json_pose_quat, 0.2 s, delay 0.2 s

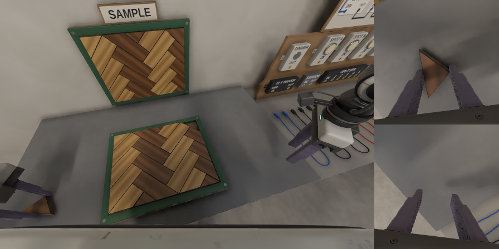R 349 -345 103, 0 0 -100, 86 -50 0, 54. L 210 454 27, 0 0 -100, 100 -1 0, 48. Base. Head 0 52. Camera 145 0 498, 62 0 -78, 0 -100 0
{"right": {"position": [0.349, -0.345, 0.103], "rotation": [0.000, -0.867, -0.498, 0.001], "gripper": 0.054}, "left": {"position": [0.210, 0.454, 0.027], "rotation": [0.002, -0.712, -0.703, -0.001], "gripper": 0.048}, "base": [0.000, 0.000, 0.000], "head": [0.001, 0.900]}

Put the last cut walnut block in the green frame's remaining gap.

{"left": {"position": [0.212, 0.450, 0.061], "rotation": [0.002, -0.712, -0.702, -0.001], "gripper": 0.038}, "head": [-0.001, 0.899]}
